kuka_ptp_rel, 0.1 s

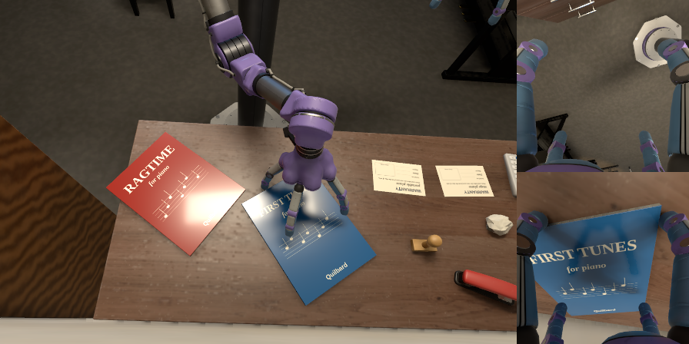R joints 36 -6 83 39 -129 6, 721 -216 39, 27 -2 -96, 73 66 19, 195, tips 0 -110 179, 111 1 179, 0 110 179, -110 0 179. L joints -3 135 119 -72 80 -91, 444 406 279, 0 0 -100, 0 -100 0, 195, tips 0 110 179, 110 0 179, 0 -110 179, -110 0 179. Camera 914 -495 809, -36 24 -90, 43 90 6

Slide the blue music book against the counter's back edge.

R: PTP_REL {A1 -0.59, A2 2.60, A3 1.20, A4 3.38, A5 0.63, A6 -3.30}
R: SET_index({index_x -0.8, index_y -1.2, index_z 0.6})
L: PTP_REL {A1 -0.09, A2 0.12, A3 -0.05, A4 0.14, A5 -0.10, A6 -0.04}
